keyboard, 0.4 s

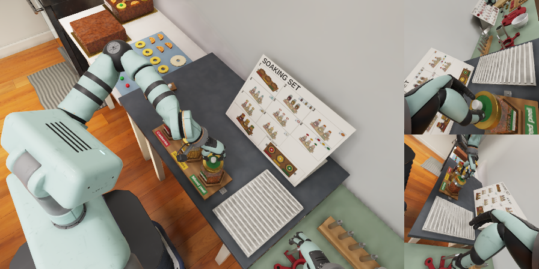R 256 692 77, 0 100 0, -9 0 100, 67, tips 13 0 104, 20 79 106, 6 79 106. L 54 751 383, 0 100 0, -100 0 1, 15, tips 13 -20 104, 13 -59 105, 5 -36 60. Base. Camera 1745, 2 84 54, 100 -2 0

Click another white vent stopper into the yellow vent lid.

L> a8 r31 w21 middle 0 0 1
